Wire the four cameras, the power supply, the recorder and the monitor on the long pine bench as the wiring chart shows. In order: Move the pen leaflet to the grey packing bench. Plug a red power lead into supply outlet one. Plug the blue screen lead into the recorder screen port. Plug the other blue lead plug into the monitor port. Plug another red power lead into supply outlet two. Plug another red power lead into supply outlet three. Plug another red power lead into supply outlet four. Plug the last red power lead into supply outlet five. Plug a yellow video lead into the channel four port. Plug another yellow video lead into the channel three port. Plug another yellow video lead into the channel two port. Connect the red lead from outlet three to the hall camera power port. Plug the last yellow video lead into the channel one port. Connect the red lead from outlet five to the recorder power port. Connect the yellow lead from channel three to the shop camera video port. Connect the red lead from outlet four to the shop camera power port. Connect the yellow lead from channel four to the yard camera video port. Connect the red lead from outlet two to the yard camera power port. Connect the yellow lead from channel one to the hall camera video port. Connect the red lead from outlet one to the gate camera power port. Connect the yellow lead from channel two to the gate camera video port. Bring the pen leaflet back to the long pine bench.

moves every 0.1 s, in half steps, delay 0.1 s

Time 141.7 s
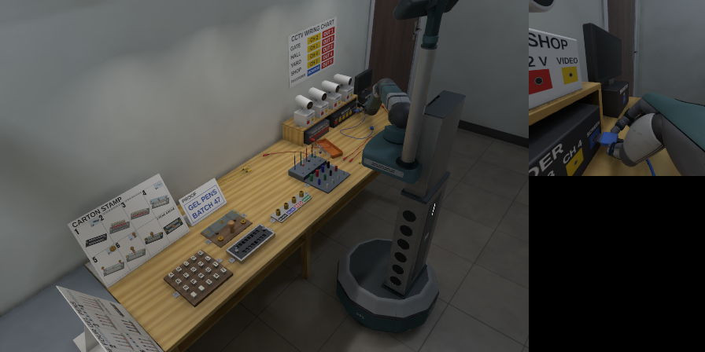C536 R630802830455569557565482574004t509535623i516562625m507545563e635712714

R497500503
R495500503
R494498504
R492498506501498498500
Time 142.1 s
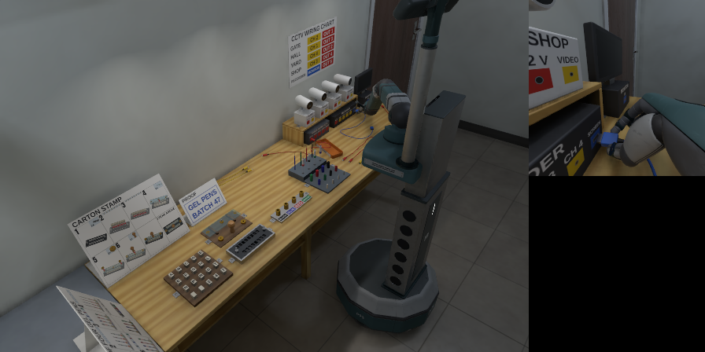C536 R630803830455569556565482574003t508535623i516562625m507545563e635713714

Rt511530486
hold
hold
R497500501500500500500
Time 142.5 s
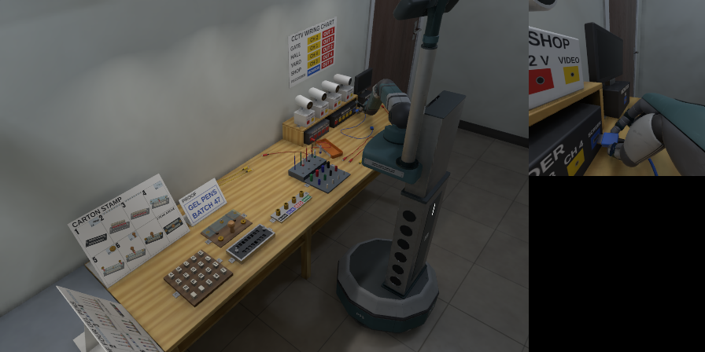C536 R630802830455569556564482574003t508535623i516562625m507545563e635713714

R499500497
hold
R496498501
R497496503
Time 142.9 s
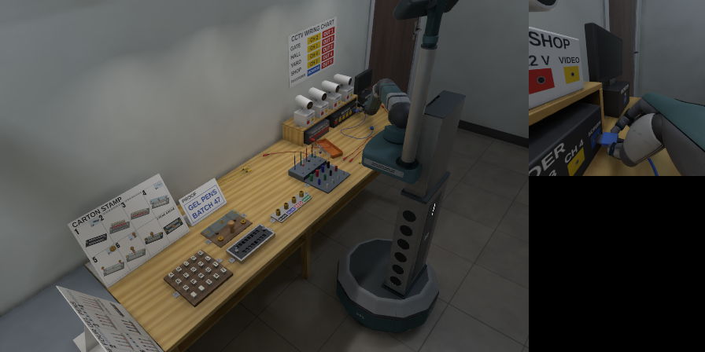C536 R630802830455569556565482574003t509535623i516562625m507545563e635713714

hold
R497500501
R497500501
hold
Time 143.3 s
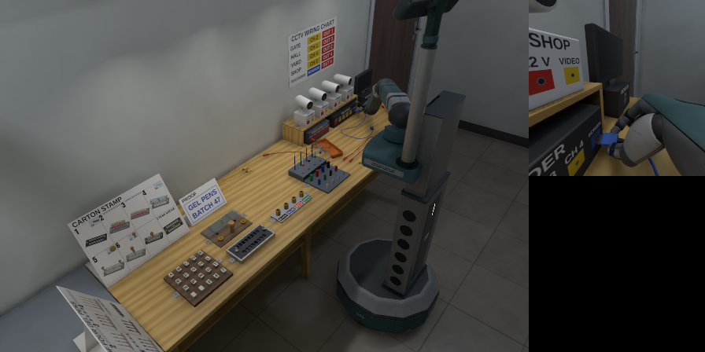C536 R630802830455570556564482574003t509535623i516562625m507545563e635712714

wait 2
R497498503t512530486
hold
R496498505
R494498506
R491498508
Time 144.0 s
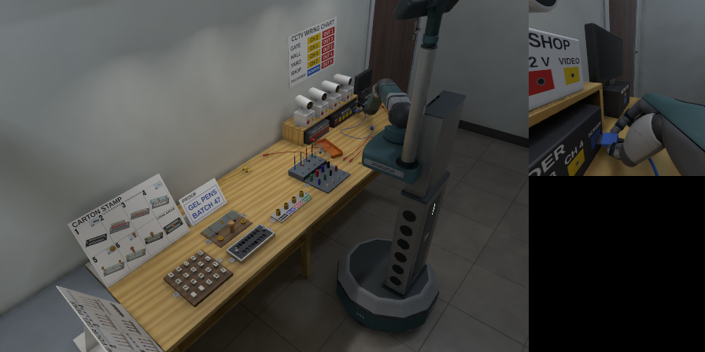C536 R630802830455570556564482574003t509535623i516562625m507545563e635713714

R489498507
R489498509
hold
hold
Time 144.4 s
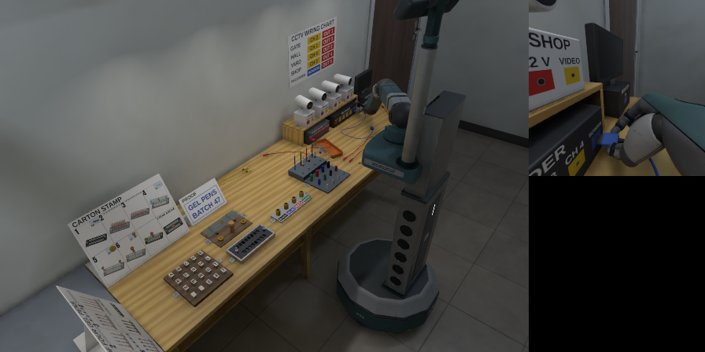C536 R630802830455570556564482574003t508535623i516562625m507545563e635713714

hold
R494498504
R497498503t514530486i505470486
R494500504
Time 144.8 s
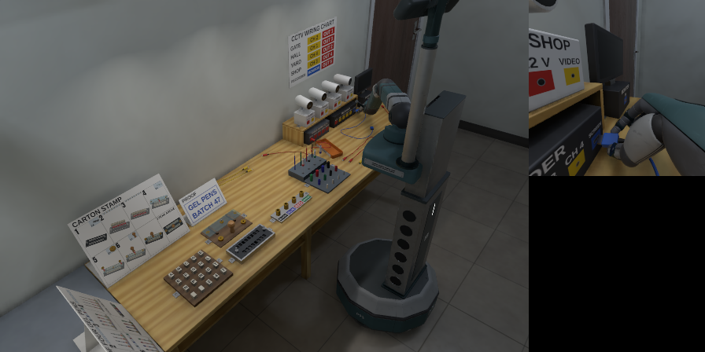C536 R630802830455570556564482574003t508535623i516562625m507545563e635713714

R492498506
hold
R492498506
hold
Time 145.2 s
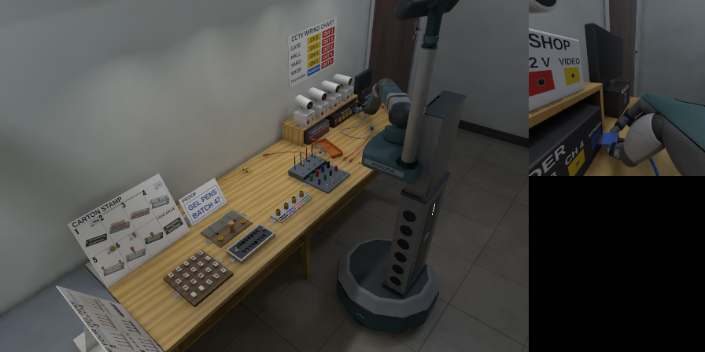C536 R630802830455570556564482574003t509535623i517562625m507545563e635713714

hold
R491498508
hold
R491496509
R488498511t514530486
R486498510502498501500
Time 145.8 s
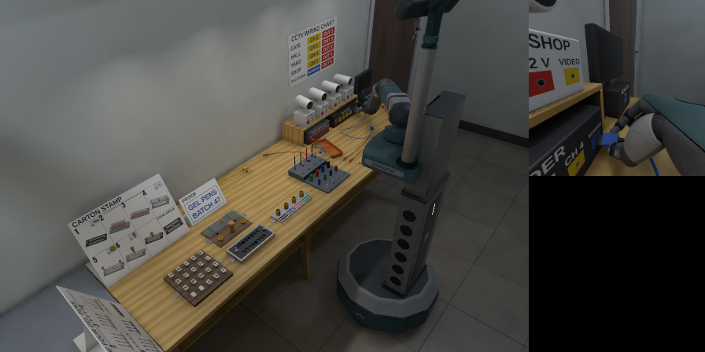C536 R630802830455570556564482574003t508535623i517562625m507545563e635713714

R484498511
Rt510529487i505469485
R485498514
R485500514
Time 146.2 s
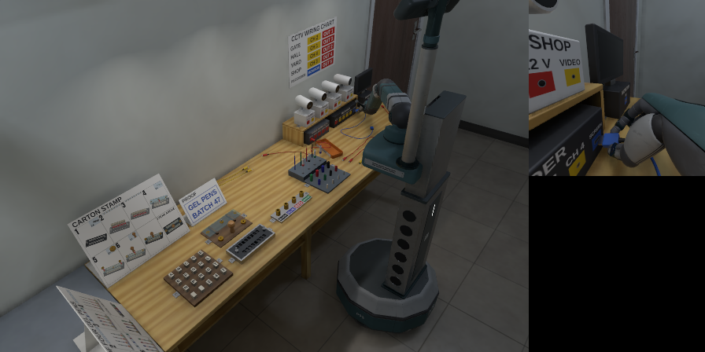C536 R630802830455570556564482574002t506536622i516562625m507545563e635713714

hold
hold
R488502504
R489502503
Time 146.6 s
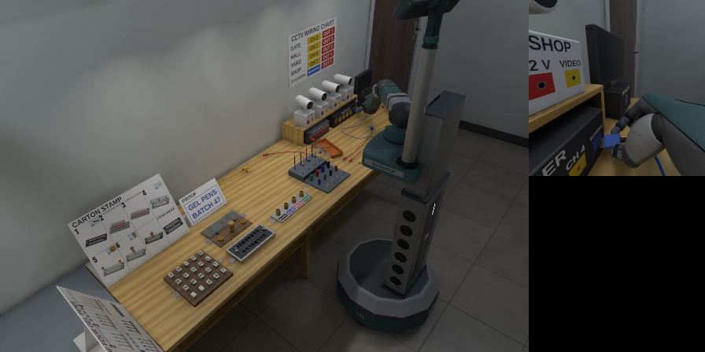C536 R630801831455569556564482574001t503537621i515562625m507545563e635714714

R489500507
R488498511
hold
R489500509
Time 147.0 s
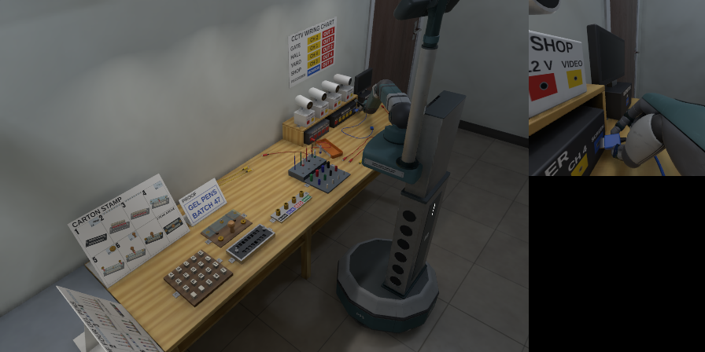C536 R629801832455569556564482575001t501537621i516561625m507545563e634714714

hold
hold
hold
R490500505
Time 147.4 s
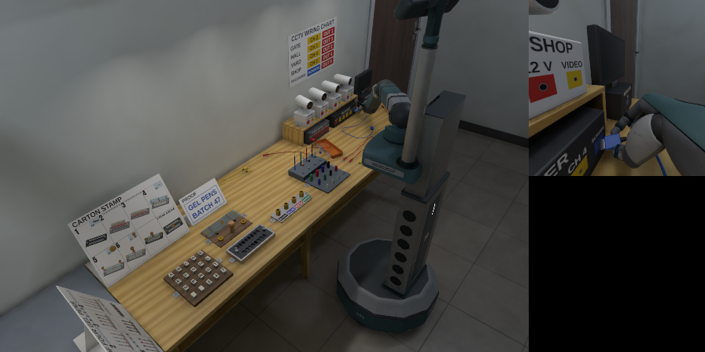C536 R629801832455569556564482574000t501538621i516561625m507545563e635714714

R489498507
hold
R489500507
hold
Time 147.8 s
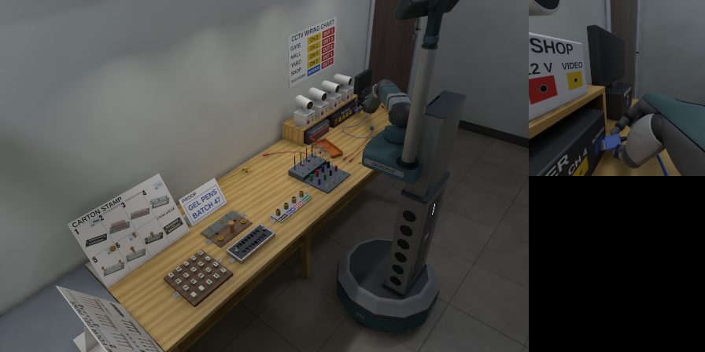C536 R629801832455569556564482575000t500538621i516561625m507545563e635714714

Rt519527489i505471486
hold
hold
hold
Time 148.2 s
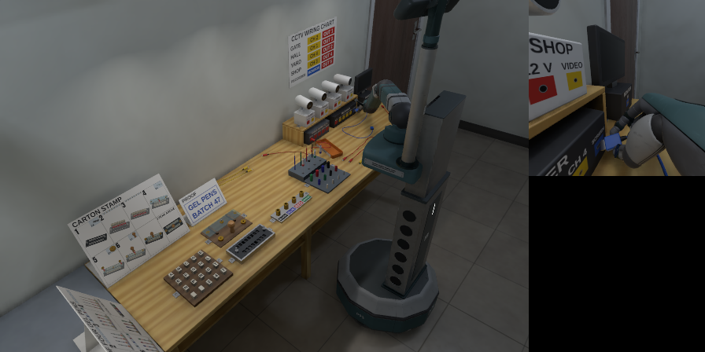C536 R629801832455569556564482575000t500539620i517561625m507545563e635714714

R491502510t520526489i504471486
R489502513
R487500513
R485500512
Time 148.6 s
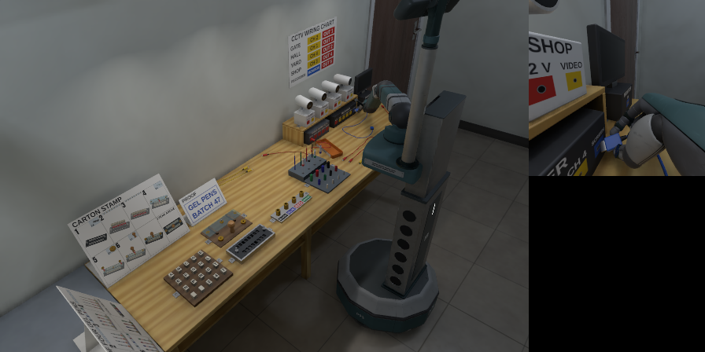C536 R629801833455570556564482575000t499539620i517560625m507545563e635715714

Rt518526490
R484502511
R484502511
R484502510500498500500
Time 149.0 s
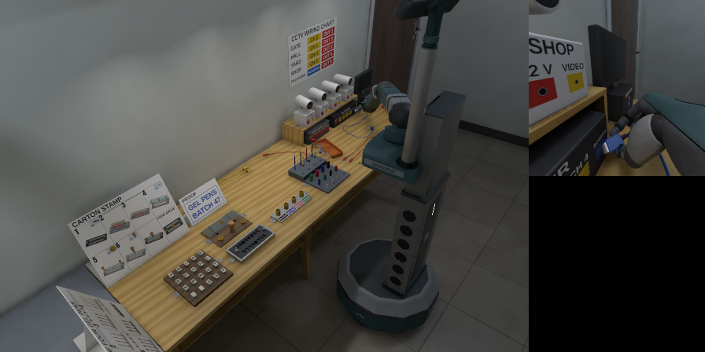C536 R629801834454569556564482575000t495541618i517558624m507545563e634716714

hold
Rt523524492i504473486
hold
hold
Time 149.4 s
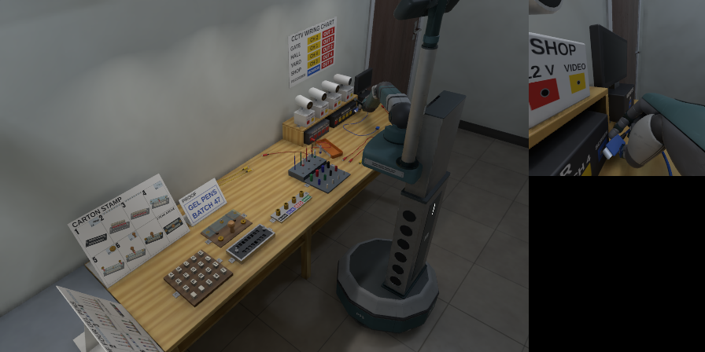C536 R628801834454570555564482575000t493542617i518553623m507545563e634717714

hold
R486502504
hold
Rt525525492i503478488
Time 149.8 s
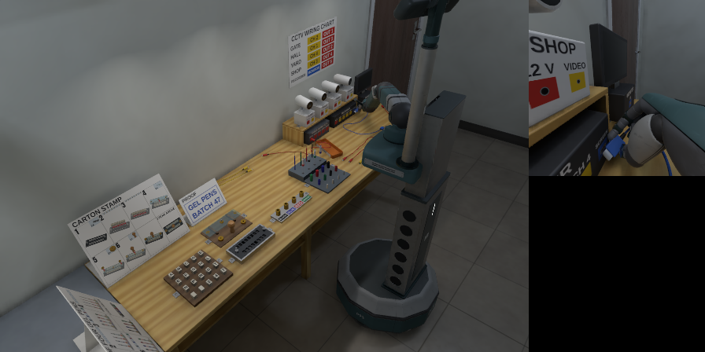C536 R628801834454570555564482575000t492543617i518551622m507545563e634717714

R490500505
hold
hold
Rt527525492i503485491
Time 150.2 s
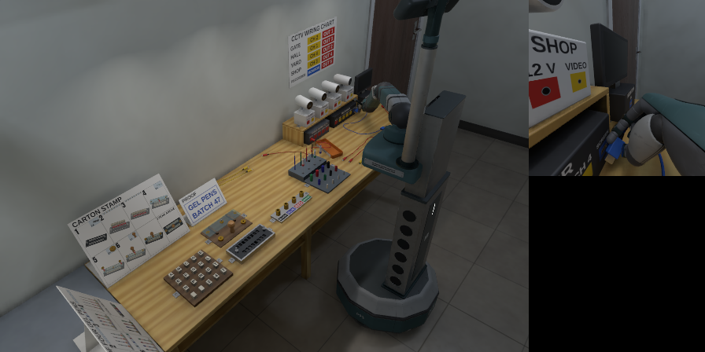C536 R628801835454570555564482575000t490546616i519540617m507545563e634717714

Rt519516494i501497499
R499498504t513511496i500502503
hold
Rt508509496i500501501
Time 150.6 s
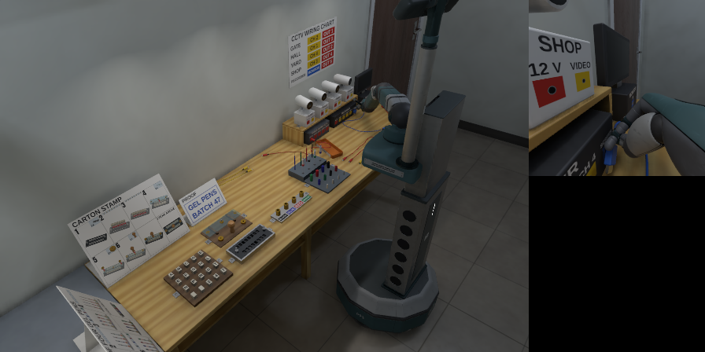C536 R627801835454570555563482575000t510558615i521531612m507547563e634718713

hold
hold
hold
hold
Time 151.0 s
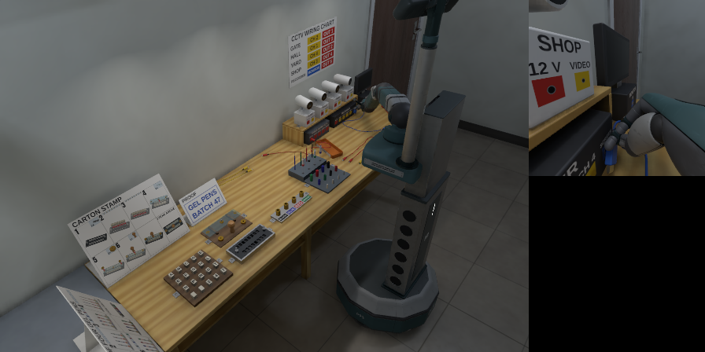C536 R627801835454570555563482575000t511558615i521531612m506547563e634718713

R500500500
Rt504477509i495525513m500498502
Rt504481509i495521513m500497511
Ri496520512
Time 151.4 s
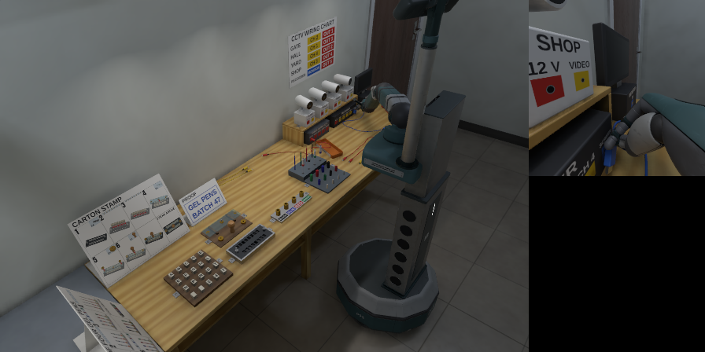C536 R627801835454569555564482575000t510549620i520535617m506545567e634717713

R497500503i497515508
R496502505t506493504i498513507
Rt506494503
Rt506497503
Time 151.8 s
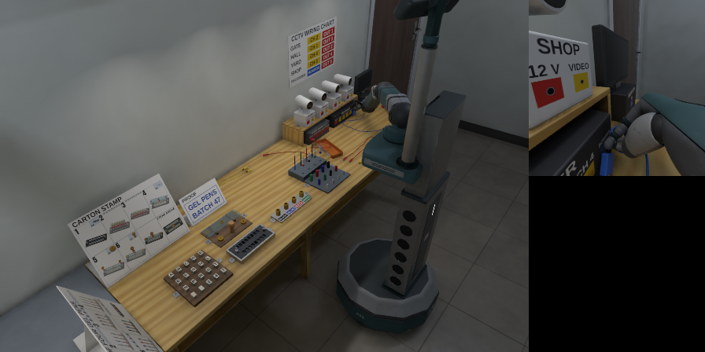C536 R627801834454569555564482575000t509547622i520535618m506544574e634717714

Rt507500502i498512506
hold
Rt507502501i498513506
Rt508514496i500501500m500500498
